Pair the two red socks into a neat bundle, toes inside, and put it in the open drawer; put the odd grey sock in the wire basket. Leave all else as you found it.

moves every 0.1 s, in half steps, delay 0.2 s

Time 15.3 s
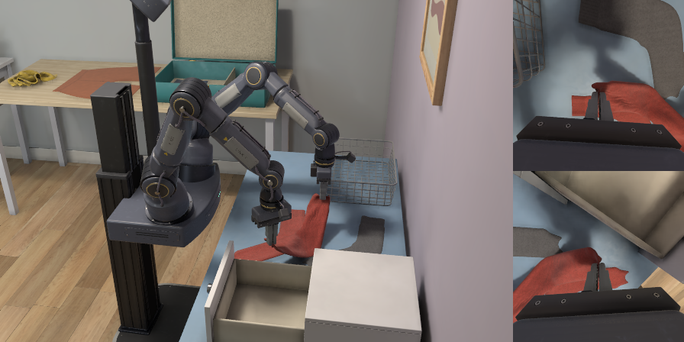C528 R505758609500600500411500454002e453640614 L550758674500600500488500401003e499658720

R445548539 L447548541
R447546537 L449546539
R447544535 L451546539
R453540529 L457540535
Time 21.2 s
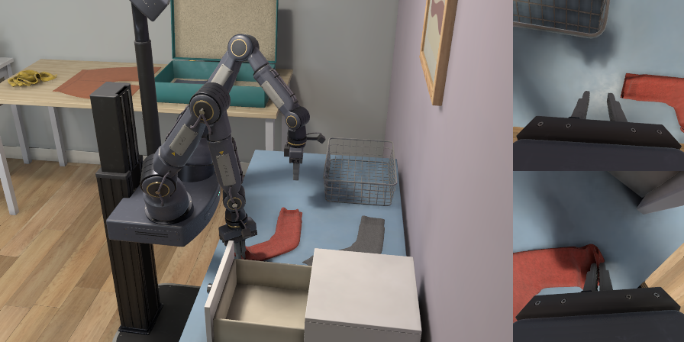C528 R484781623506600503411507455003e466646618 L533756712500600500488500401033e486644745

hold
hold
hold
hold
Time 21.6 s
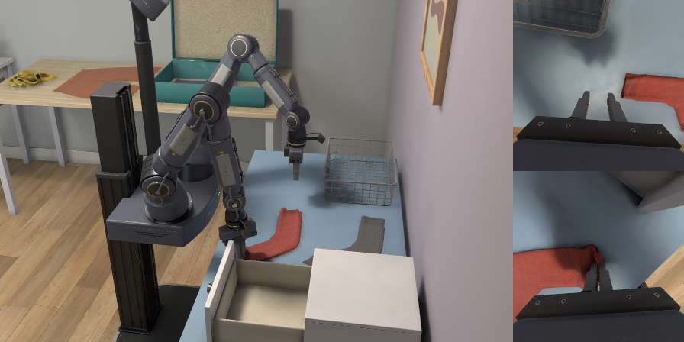C528 R484781623506600503411507455003e466646618 L533756712500600500488500401033e486644745

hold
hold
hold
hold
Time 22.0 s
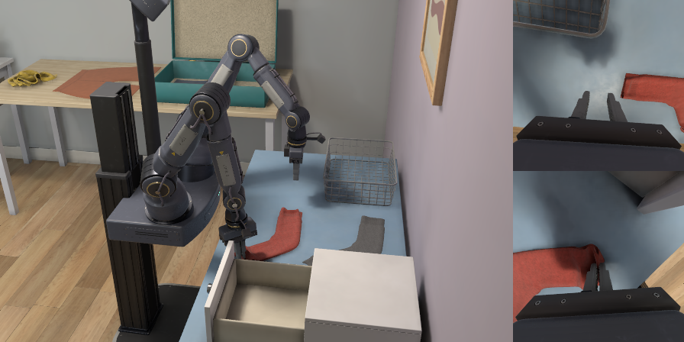C528 R484781623506600503411507455003e466646618 L533756712500600500488500401033e486644745

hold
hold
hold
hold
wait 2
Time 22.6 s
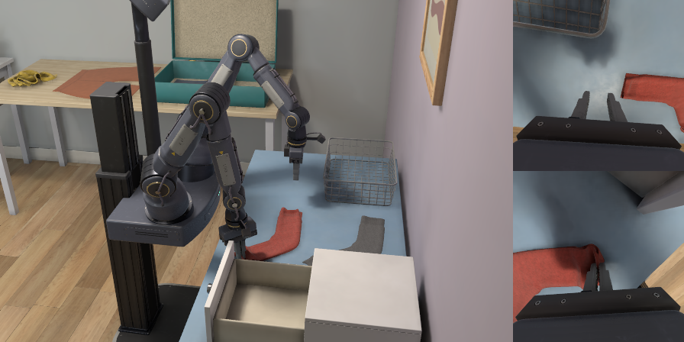C528 R484781623506600503411507455003e466646618 L533756712500600500488500401033e486644745

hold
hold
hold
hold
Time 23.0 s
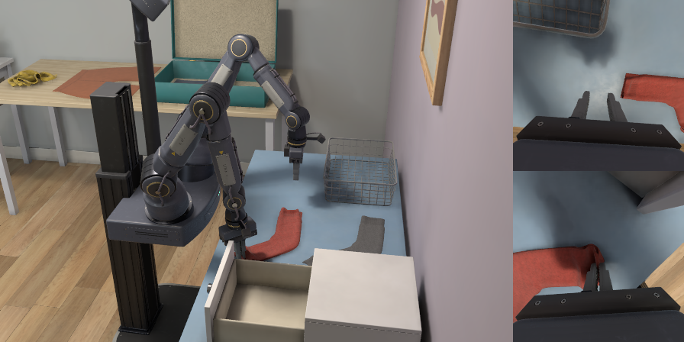C528 R484781623506600503411507455003e466646618 L533756712500600500488500401033e486644745

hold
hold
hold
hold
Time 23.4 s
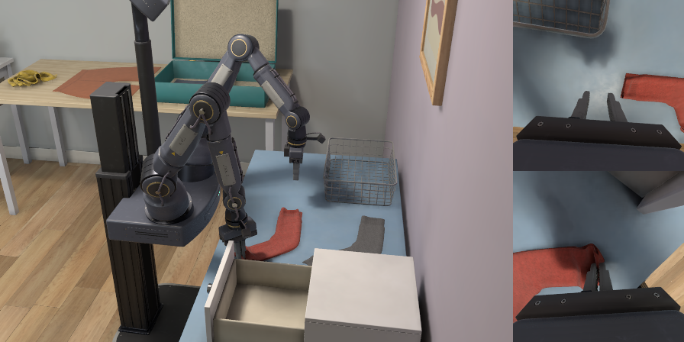C528 R484781623506600503411507455003e466646618 L533756712500600500488500401033e486644745

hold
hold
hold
R506484502494500508500
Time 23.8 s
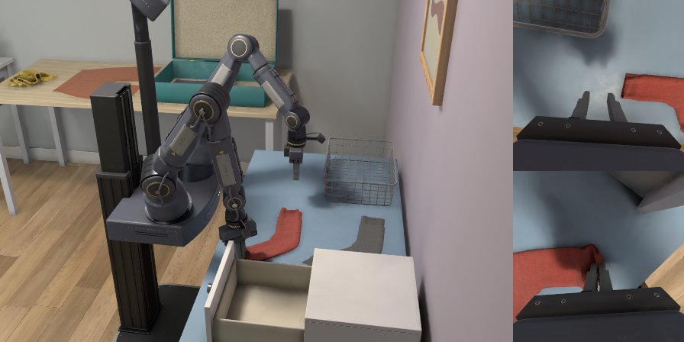C528 R484781623506600503411507455003e466646618 L533756712500600500488500401033e486644745

R514454508490500518500
R530434517487502526500
R539432523487502528500
R555446529487500528500
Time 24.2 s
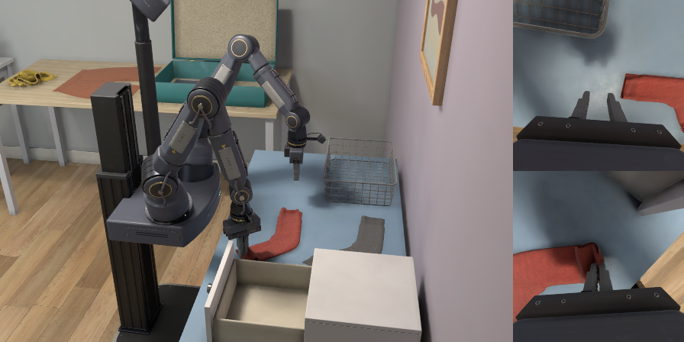C528 R487774625496600498411495455003e462642624 L533756712500600500488500401033e486644745

R563466534485500528500
R567490536485500530500
R565510536485500530500
R553530529487500526500
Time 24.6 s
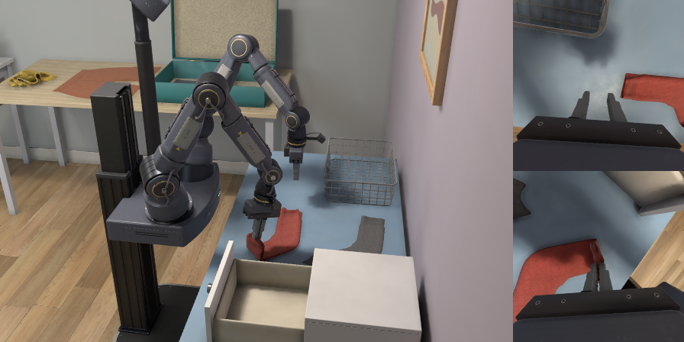C528 R500766632476596488414473457003e470645635 L533756712500600500488500401033e486644745

R537538521489500524500
R524542513489500522500
R514540506492500518521
R504524502
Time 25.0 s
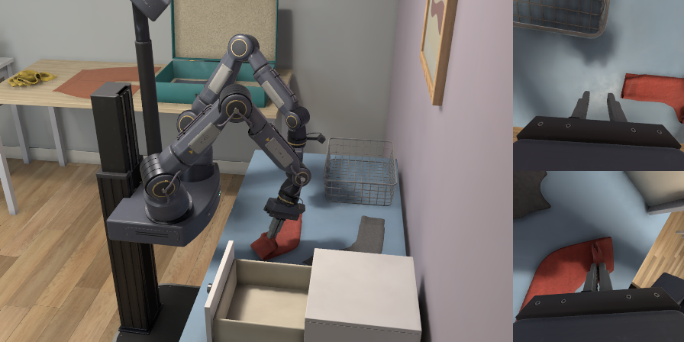C528 R509773637459589479421454461003e485659644 L533756712500600500488500401033e486644745

R500510500
hold
hold
hold
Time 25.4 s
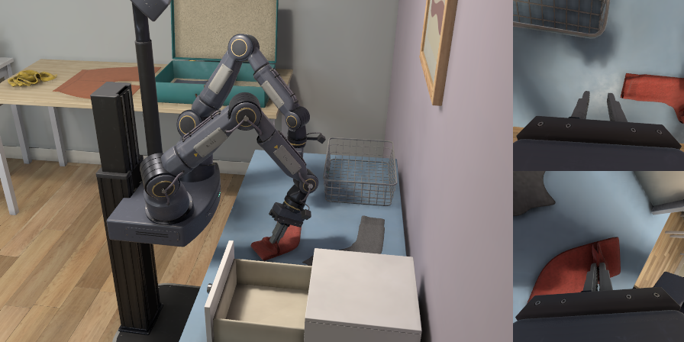C528 R510776637455587478422450461017e488663645 L533756712500600500488500401033e486644745

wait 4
R498498498
hold
hold
hold
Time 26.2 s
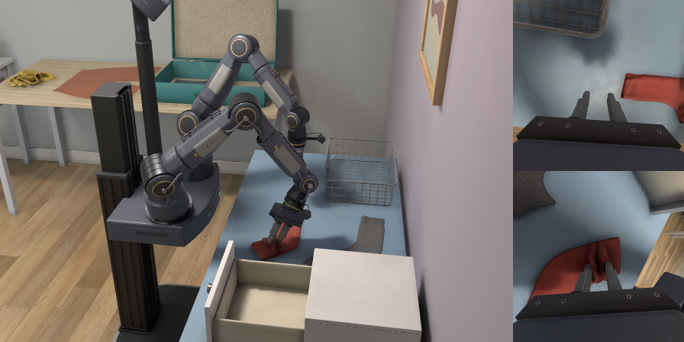C528 R510776637455587478422450461024e488663645 L533756712500600500488500401033e486644745

R518480508506490498500
R533462521512480494500
R537460535516472492500
R531472549516468492505
R524482563514466490500
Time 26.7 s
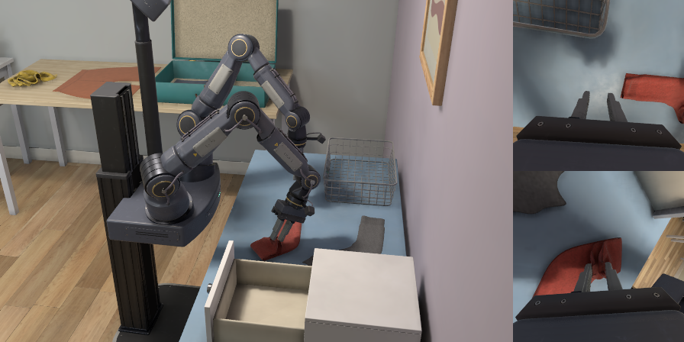C528 R514771640459589479425454452024e486660644 L533756712500600500488500401033e486644745

R516492570512466488508
R514498574512464488500
R514498574512464488503
R514498574512464490500
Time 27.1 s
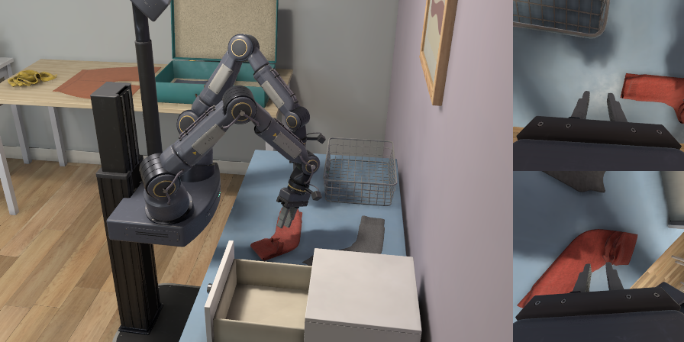C528 R519768653471593480437465431032e484657648 L533756712500600500488500401033e486644745

R512498576512464490504e498500514
R514498576512464488500
R514498576512464488503
R514496574512466488500
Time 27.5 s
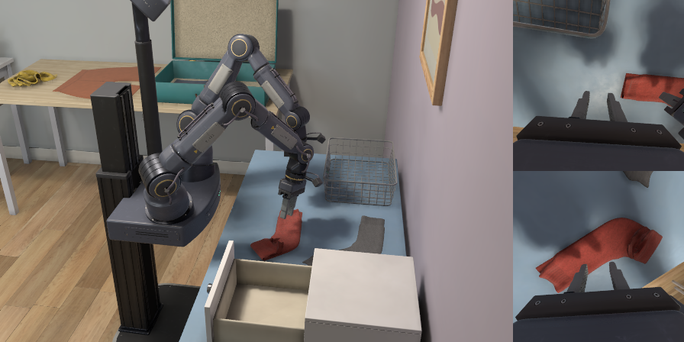C528 R523768671485597482458477412040e483657652 L533756712500600500488500401033e486644745

R509498550510476492500
R501498522
hold
hold
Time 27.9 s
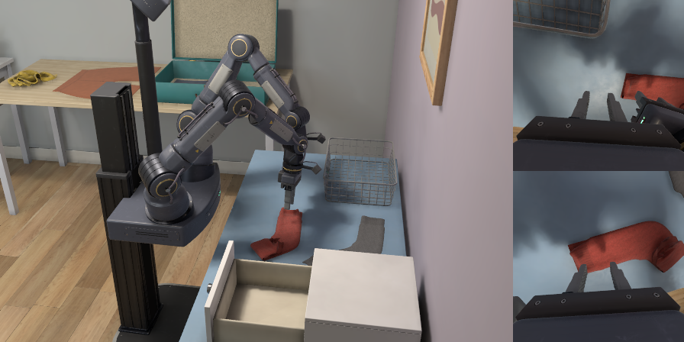C528 R525768681493599486473485405043e482657655 L533756712500600500488500401033e486644745

hold
hold
R498498498
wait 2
R498498498500500500503 L503490534
L506482570
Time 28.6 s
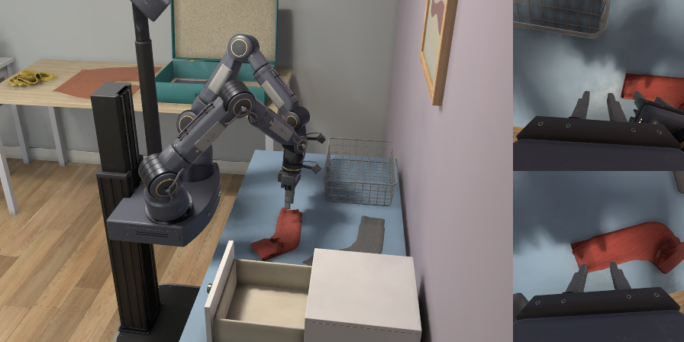C528 R525768681492599487473485405043e482657655 L533756712500600500488500401033e486644745

L509476598
R498498504500498498500 L511476606
R502498518502490496500 L513474610
R507496536506482494500 L513474612500502500500
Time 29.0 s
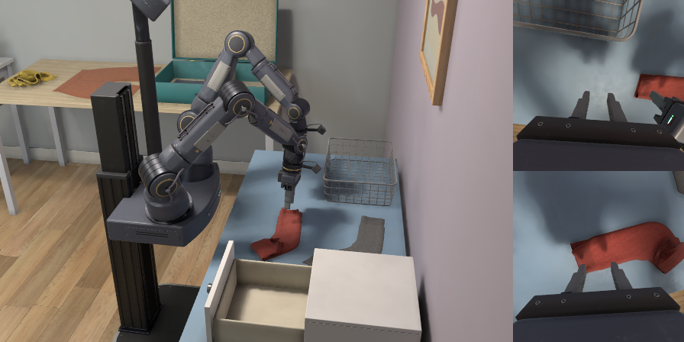C528 R525768681493599487473485405046e482657655 L535752730500600500488500401033e480642755

R509496544508480494500 L513474610
R507496538506482494500 L511476606
R501496522504488496500 L510478590
R500498508 L506482568
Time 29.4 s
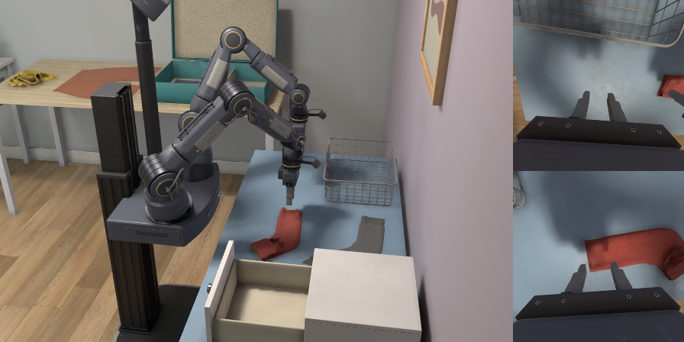C528 R526767689498600490485490402046e482657657 L538747753500600499487499401033e475641763

L503488536
hold
R498498498
hold
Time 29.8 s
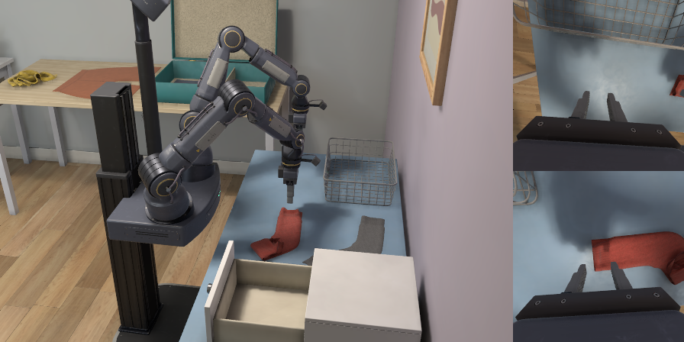C528 R527767691499600491487491401046e482657657 L539744762500600499488499401033e474641765

hold
hold
hold
L496500496
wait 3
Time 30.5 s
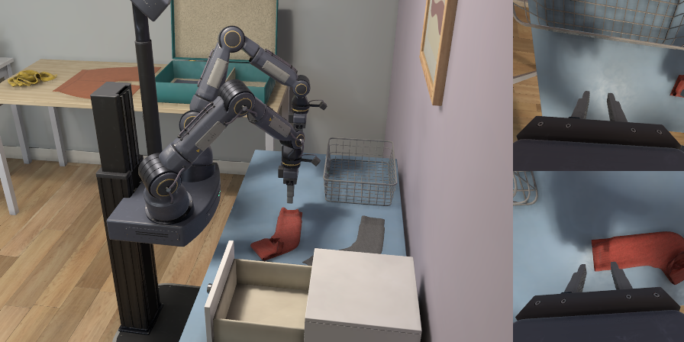C528 R527767691499600491487491401046e482657657 L539745762500600500488500401033e474641765

R496526498
R496552496
R496558494
R498544498
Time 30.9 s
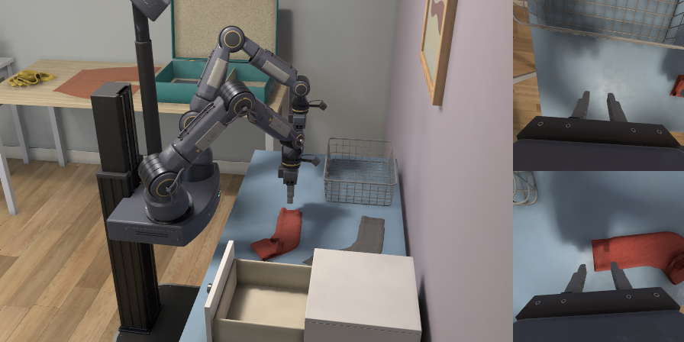C528 R526771691499600491487491401046e484660658 L538745762500600500488500401033e474641765

R498538500
R498534498500500500478
R498522494
R496508488500500498460
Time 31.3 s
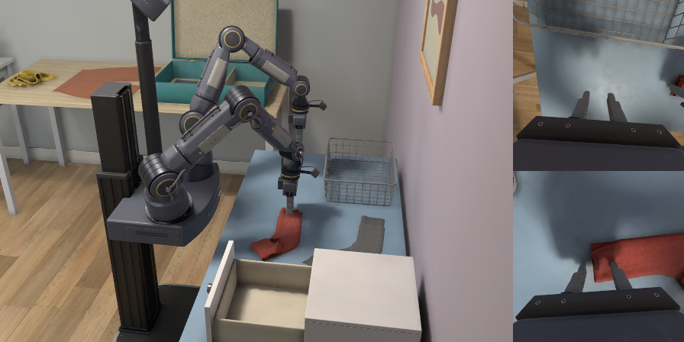C528 R526781690498600491487491401045e487665661 L539745762500600500488500401033e474641765

R496510484500500500460 L500498498
R495508478498500500460
R495508476498500500469
R496508484
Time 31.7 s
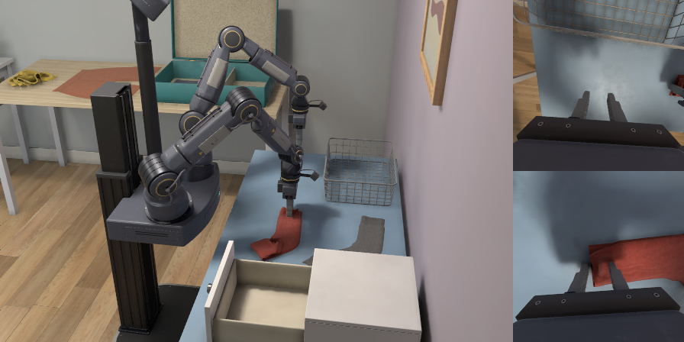C528 R526781688499600491487491401016e487664659 L539745762500600500488500401033e474641765

R496510488
hold
hold
hold
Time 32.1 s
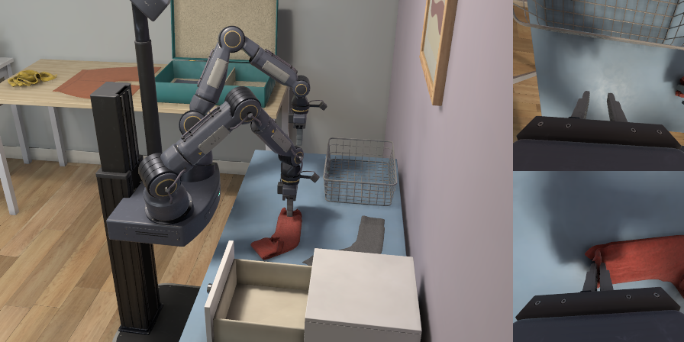C528 R526781687500600492487492401005e487664658 L539745762500600500488499401033e474641765

R499476480504510500500
R503442464508518498500
R503416448512524496500
R498408438512528496500
R492416426512528496500
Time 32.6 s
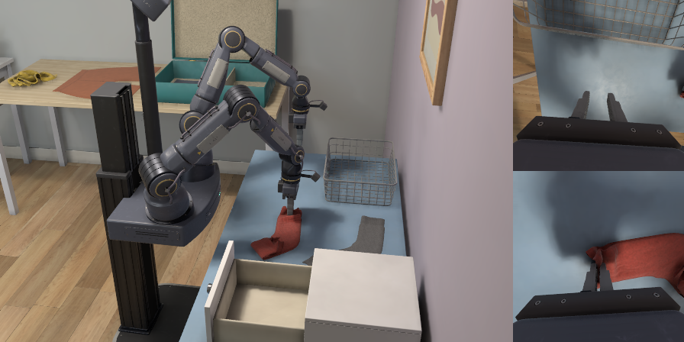C528 R527774682500600495479495402005e482656650 L539745762500600500487500401033e474641765

R488426416512528496500
R480440409512528496500
R475450401512528496500
R469464399512526494500
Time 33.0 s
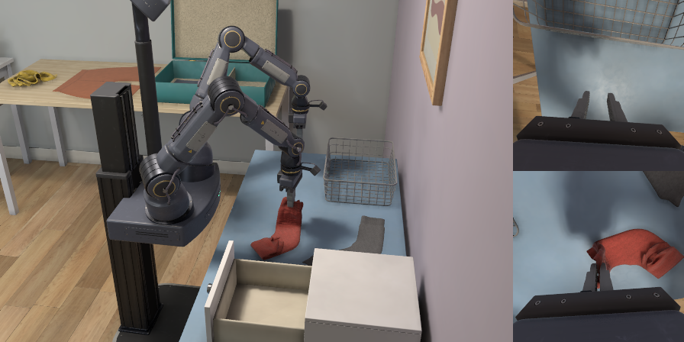C528 R525757666503600504460505408004e470646634 L539745762500600499488499401033e474641765

R463476399510524494500
R447488405510526492500
R430502416510528492500
R420516426510530492500
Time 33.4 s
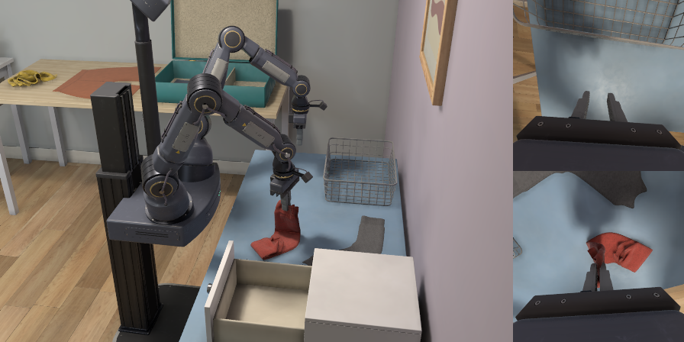C528 R519751645508599511445514418004e456640620 L539745762500600500488499401033e474641765

R418530438510528492500
R417546446508528490500
R419558452508528490500
R433562466508528490500
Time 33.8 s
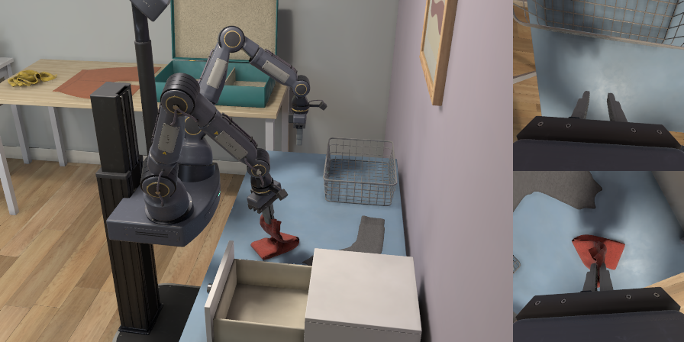C528 R503755631517597516430524432004e443638612 L539745762500600500488500401033e474641765

R445562477508526490500
R460556489504520492500
R470552495504518494500
R476550499504516494500
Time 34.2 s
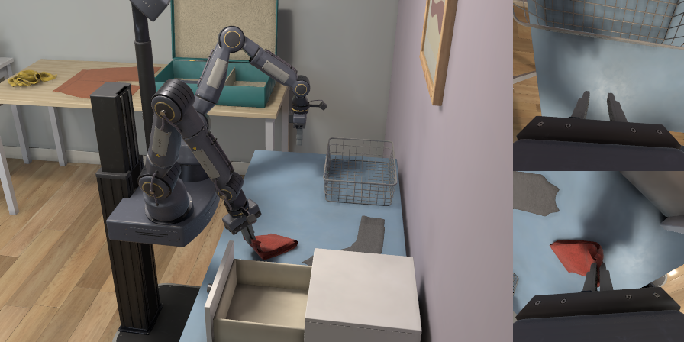C528 R490768624527595518421533448004e444642603 L539745762500600500488500401033e474641765

R478544501504514492520
R486526502
R494508502500504498500
hold
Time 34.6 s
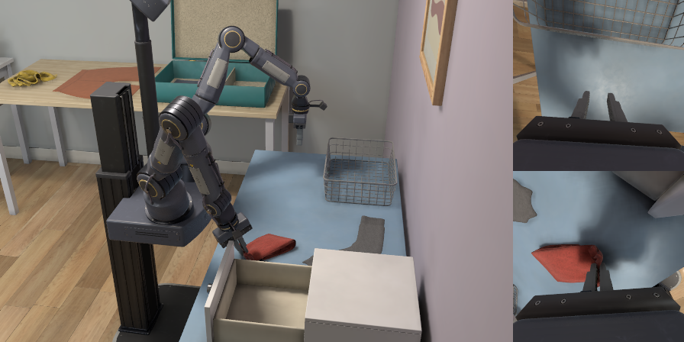C528 R485778624533593517418537457004e450650594 L539745762500600500488500401033e474641765

hold
hold
hold
hold
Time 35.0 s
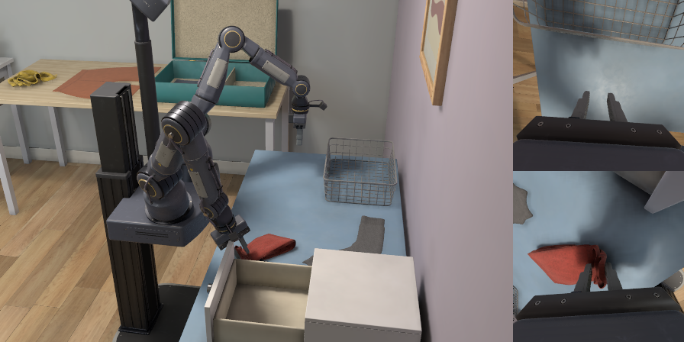C528 R485778624534593517417537458024e450650594 L539745762500600500488500401033e474641765

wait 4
R492478496498500504500
R486458494496500510509
R494456500494500512500
R510464508494500514500
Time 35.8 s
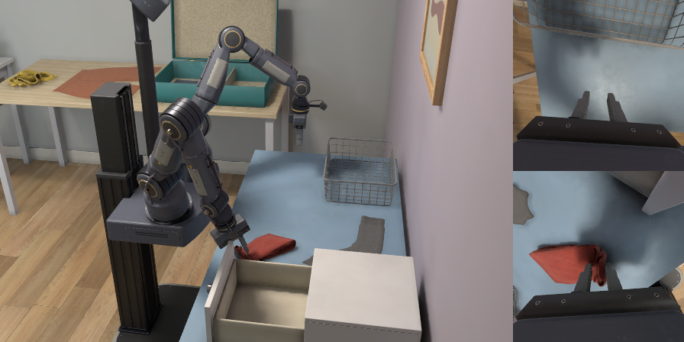C528 R484773623530594515416533457024e446645599 L539745762500600500488500401033e474641765

R522472511494500516521e514470578
R538474519492500518500e528478583
R551478525487500522513e544488589
R557480530487500522500e548496583
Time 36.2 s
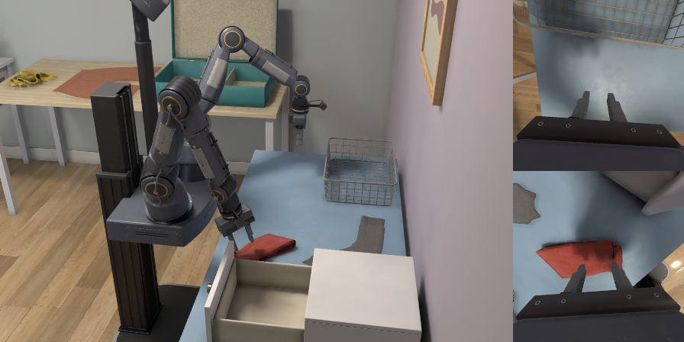C528 R488768625520597510413523456051e448638616 L539745762500600500488500401033e474641765

R551482527489500520500e542502567
R534488519494500512500e527504541
Re512504516
hold
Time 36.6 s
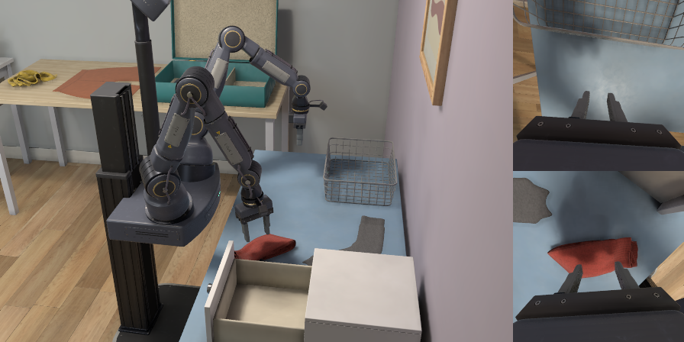C528 R499764631507600503411507456060e456638630 L539745762500600500488500401033e474641765

hold
R498504500
R498526502
R498548502
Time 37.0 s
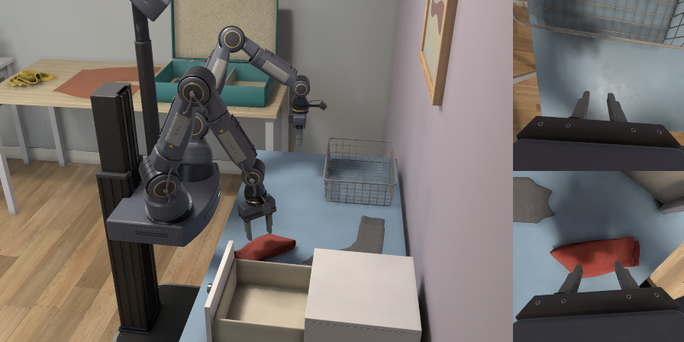C528 R499765631507600503411507455060e456638630 L539745762500600500488500401033e474641765

R498554502
R498548500
R496542500
R498540500500498500485
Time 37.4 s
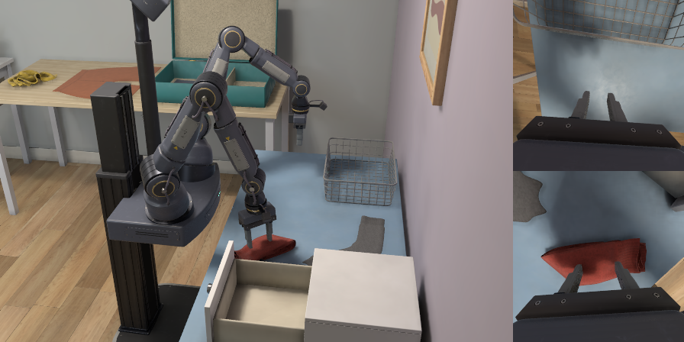C528 R499775631507600503411507455060e466643630 L539745762500600500488500401033e474641765

R500530502
R504522502500500500490
R508516504500500500490
R514514506500500502490
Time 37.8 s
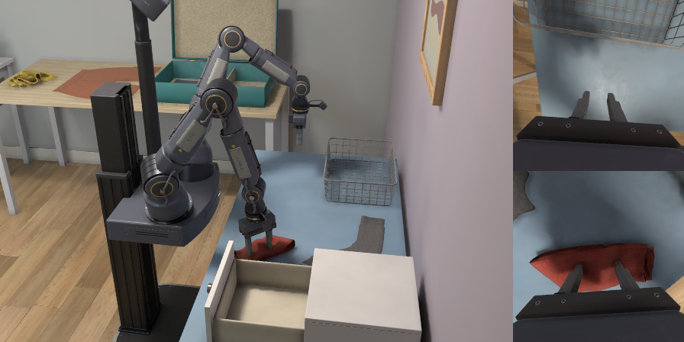C528 R499780632507600503411508455060e472647630 L538744762500600500487500401033e474641765

R512516506500500504490
R514514506498500504490
R512514506498500504490
R516516508498500504490
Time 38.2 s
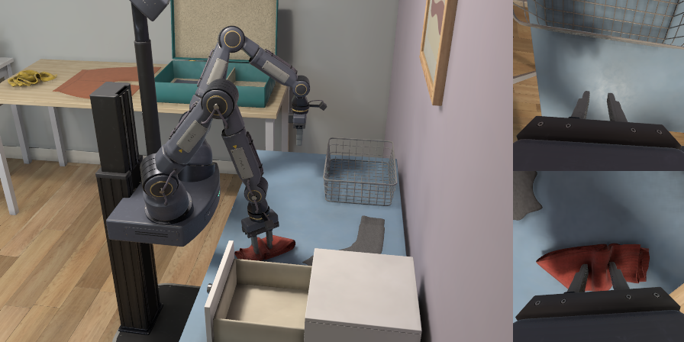C528 R502780633508600504411509455039e472647630 L539745762500600500488500401033e474641765

R510516506500500504490
R504514502
R496516498498500504490
R496516498498500504490
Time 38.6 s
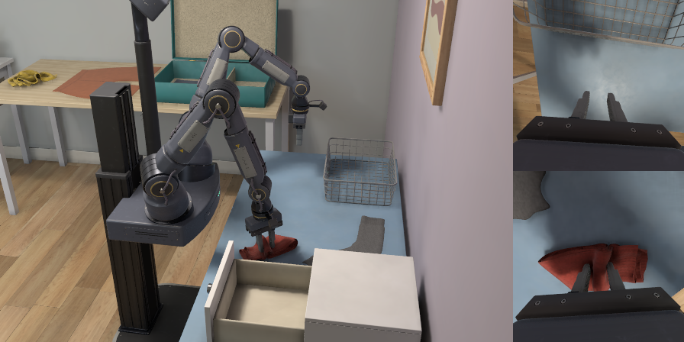C528 R505780634508600504411509455030e473648631 L539745762500600500488500401033e474641765

R496516498498500504490
hold
R492516498498500504490
R490516496498502506490
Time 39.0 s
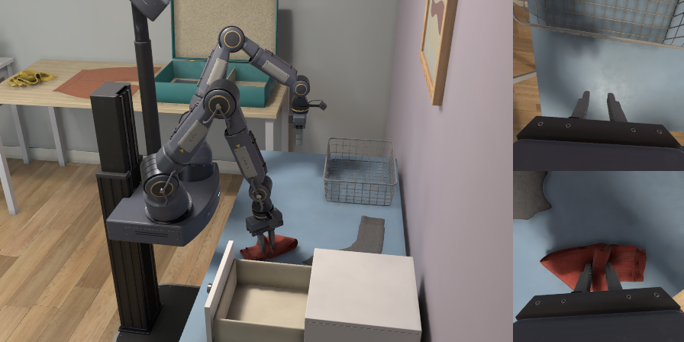C528 R505780635509600504411509455022e473648632 L539745762500600500488499401033e474641765

R490516496498502506491
R490516496498500506492
R490516496498500504493
R490516496498500504494
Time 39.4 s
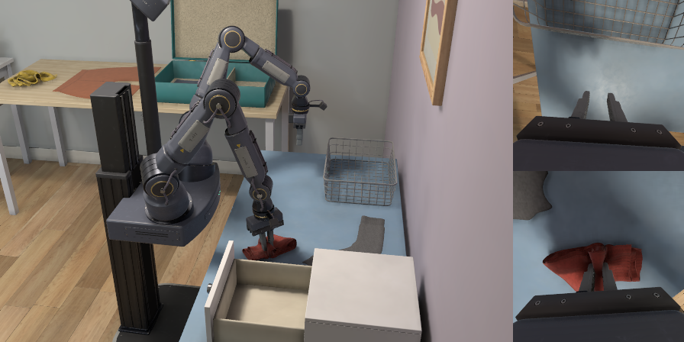C528 R505780635508600504411509455012e473648632 L539745762500600500488499401033e474641765

R490516496498500504494
hold
R492510498
R500486500498500508500
R510458504496500512500
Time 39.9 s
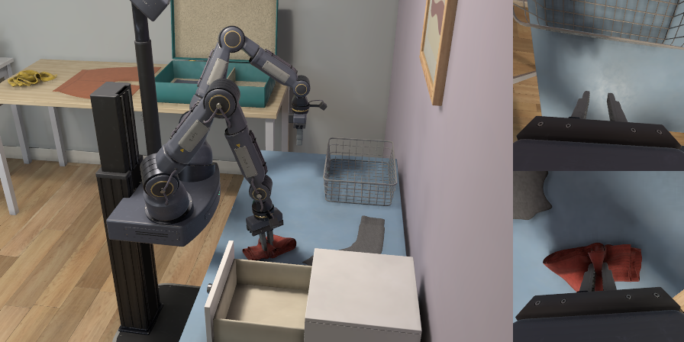C528 R505780635508600503411509455011e473648632 L539745762500600500488500401033e474641765

R518432508496500512500
R520418513496500508500 L498498494500502498503
R522408513 L509496466498504494500
R524400509498500502500 L520496435496506492504
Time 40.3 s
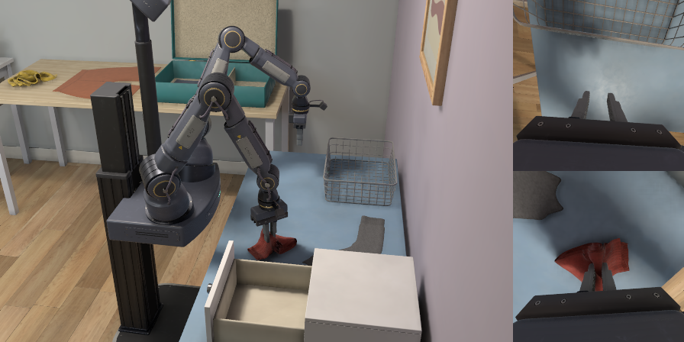C528 R508768636501600501411501455011e466643637 L539745761500600500487500401033e474641765

R520394497500494502500 L528494409496510490500
R513396480500486502500 L533494399496512488500
R505400460500476500500 L535492395494512488500
R498406444500468500500 L535494395494510488505
